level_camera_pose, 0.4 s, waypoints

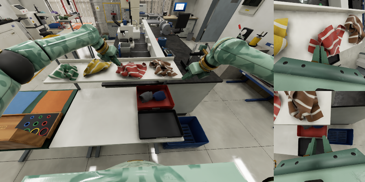R 277 328 399, -16 90 41, 96 4 29, 22. L -119 318 523, 45 85 27, 87 -34 -36, 3. Base. Head -3 48. Camera 687, 0 74 67, 100 0 0
R569582350484590541596504529022 L470580381545585527587466464003 B500500500 E500500

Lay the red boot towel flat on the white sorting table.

R565582344468584544586506550030 L472564379543585530582478447002 E499500
